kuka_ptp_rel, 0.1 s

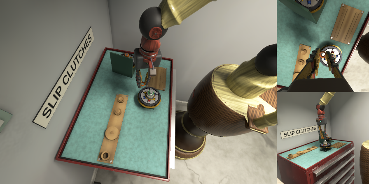R joints -22 5 32 97 -1 46 83, 514 194 125, 1 -1 -100, -87 -50 0, 22. Torso joints 310. Camera 452 542 609, 11 -51 -85, -94 -33 8

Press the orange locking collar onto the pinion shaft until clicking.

PTP_REL {A1 -1.30, A2 -1.47, A3 0.33, A4 1.62, A5 0.02, A6 -0.45, A7 1.29}
GRIP(12.3)
